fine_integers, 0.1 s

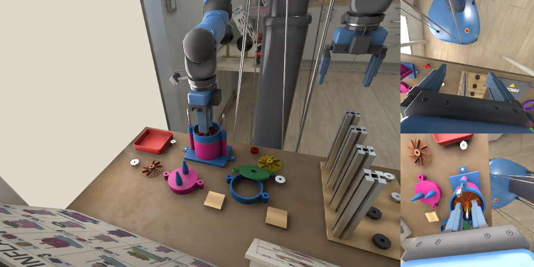R 368 -168 114, 0 0 -100, -100 1 0, 23. L 212 171 215, 0 0 -100, 0 100 0, 94. Base. Camera 830 22 462, -73 -33 -60, -36 93 -8
36812,-16812,11401,-22126,22278,-48,2315,21248,17105,21515,1,-31414,-3,9400,0,0,0

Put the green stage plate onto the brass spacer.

36818,-16811,12878,-22115,22271,-66,2315,21249,17108,21514,0,-31414,-2,9400,10,12,1
